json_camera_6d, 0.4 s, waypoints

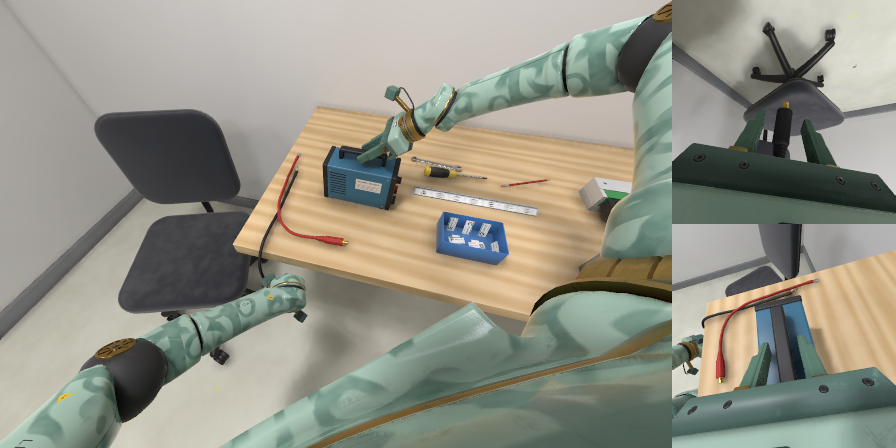R 76 -186 646, -70 24 67, 29 -76 57, 38. L -203 194 728, -47 19 86, -75 42 -50, 50. Camera 1405, 0 -61 -79
{"right": {"position": [0.076, -0.186, 0.646], "rotation": [-0.652, -0.599, -0.465, 0.292, -0.764, 0.575], "gripper": 0.038}, "left": {"position": [-0.203, 0.194, 0.728], "rotation": [0.460, 0.886, 0.057, -0.755, 0.424, -0.501], "gripper": 0.050}}

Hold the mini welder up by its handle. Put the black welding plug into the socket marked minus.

{"right": {"position": [0.076, -0.186, 0.646], "rotation": [-0.650, -0.605, -0.460, 0.299, -0.760, 0.577], "gripper": 0.038}, "left": {"position": [-0.204, 0.193, 0.729], "rotation": [0.458, 0.887, 0.058, -0.756, 0.423, -0.499], "gripper": 0.050}}
